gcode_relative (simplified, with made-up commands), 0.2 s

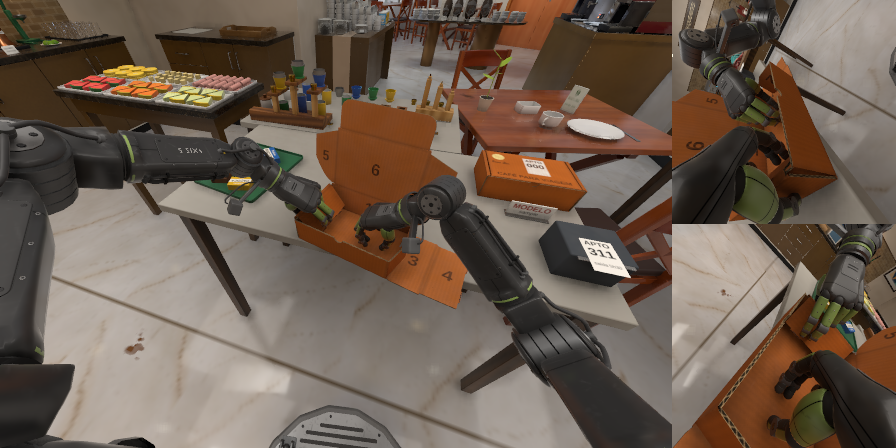R 507 -44 819, 14 -4 -99, 35 94 1, 27, tips 15 25 125, 23 67 125, 7 67 125, -10 40 66, -21 39 60. L 557 118 842, 34 -15 -93, 28 96 -6, 44, tips 15 -24 124, 24 -83 125, 7 -83 125, -10 -41 62, -21 -39 57. Base. Head 6 45. Camera 102 9 1284, 70 7 -71, 10 -99 0

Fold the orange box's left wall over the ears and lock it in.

T1 G91 G1 X0.0 Y0.1 Z-1.1 A0.0 B0.0 C0.0 S26.4
T2 G91 G1 X0.0 Y0.0 Z0.0 A0.0 B0.0 C0.0 S25.5
T2 M100 (thumb) 0.0 -4.6 -1.1
T2 M100 (index) 0.2 2.5 0.2
T2 M100 (middle) 0.0 2.5 0.0
T2 M100 (ring) 0.1 0.1 -1.1
T2 M100 (little) -0.1 -1.0 -1.1
